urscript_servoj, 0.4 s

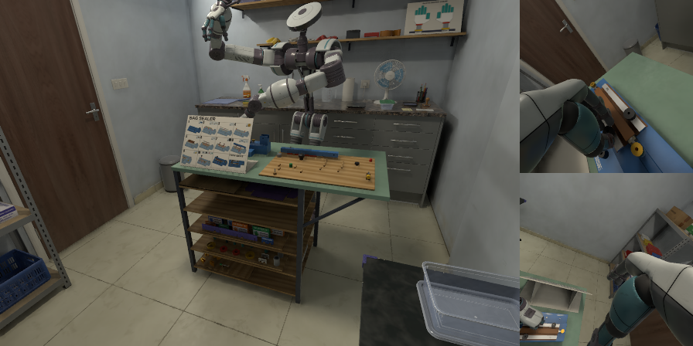R joints 113 47 -57 104 -104 106 -131, 650 -221 1494, 0 0 -100, 100 0 0, 119, tips 21 -14 152, 30 130 154, 6 130 155. L joints 94 30 -105 93 96 -37 -24, 658 -59 918, 1 1 -100, -17 99 1, 14, tips 21 -41 153, 33 -75 155, 9 -75 154. Torso joints 545. Base. Camera 1834 1043 1395, -70 -58 -41, -63 78 -4
servoj([1.9722, 0.8270, -0.9955, 1.8143, -1.8225, 1.8536, -2.2798]) # right
rq_move(0) # right
set_thumb([0.021, -0.014, 0.152]) # right
set_index([0.030, 0.130, 0.154]) # right
set_middle([0.006, 0.130, 0.155]) # right
servoj([1.6482, 0.5193, -1.8403, 1.6175, 1.6796, -0.6383, -0.4241]) # left
rq_move(225) # left
set_thumb([0.021, -0.041, 0.153]) # left
set_index([0.033, -0.075, 0.155]) # left
set_middle([0.009, -0.075, 0.154]) # left
set_torso([0.545])
set_base([0.000, 0.000, 0.0000])

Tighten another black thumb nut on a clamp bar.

servoj([1.9788, 0.8255, -0.9928, 1.8148, -1.8209, 1.8577, -2.2784]) # right
servoj([1.5853, 0.4818, -1.7310, 1.4959, 1.9192, -0.8538, -0.9385]) # left
rq_move(255) # left
set_thumb([0.021, -0.045, 0.152]) # left
set_index([0.033, -0.072, 0.154]) # left
set_middle([0.009, -0.074, 0.154]) # left
set_torso([0.544])
